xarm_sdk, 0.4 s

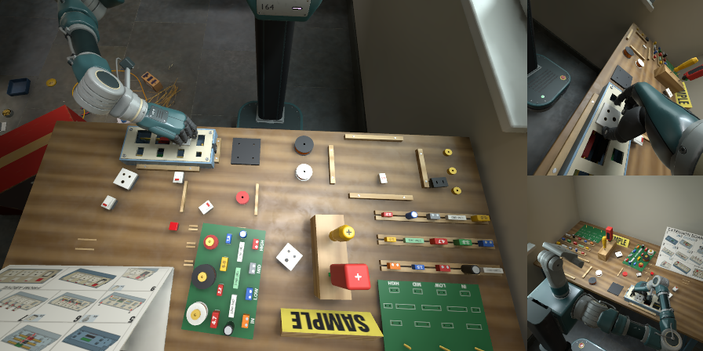R 404 -248 60, 1 0 -100, 0 100 0, 33, tips 18 14 125, 15 81 125, 6 44 74, -10 40 66, -22 39 59. Base. Camera 719 0 667, -33 -1 -95, -6 100 1
arm.set_servo_cartesian([403.8, -247.5, 60.5, -180.0, 0.6, -179.8])
arm.set_gripper_position(293)
arm.move_thumb(17.6, 14.3, 125.2)
arm.move_index(15.1, 81.3, 125.2)
arm.move_middle(6.4, 43.5, 73.8)
arm.move_ring(-9.8, 40.0, 65.7)
arm.move_little(-21.6, 39.5, 59.5)
base.move(0.0, 0.0, 0.0)

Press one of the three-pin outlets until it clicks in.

arm.set_servo_cartesian([404.3, -249.5, 52.9, -180.1, 0.5, -179.8])
arm.set_gripper_position(268)
arm.move_thumb(15.1, 16.7, 124.5)
arm.move_index(15.2, 77.2, 125.2)
arm.move_middle(6.4, 43.5, 73.9)
arm.move_ring(-9.8, 40.0, 65.1)
arm.move_little(-21.2, 39.4, 58.5)
